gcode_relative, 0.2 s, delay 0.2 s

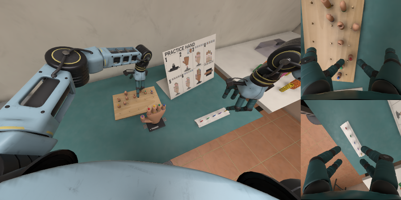R 390 -319 201, 0 0 -100, 100 -4 0, 45, tips 19 -31 131, 19 31 131, -19 31 131, -19 -31 131. L 547 140 73, -13 23 -96, 89 46 -1, 112, tips 19 84 122, 19 -84 122, -19 -24 131, -19 24 131. Base. Camera 124 6 568, 55 6 -83, 10 -99 0

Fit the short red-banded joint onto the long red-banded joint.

G4 P0
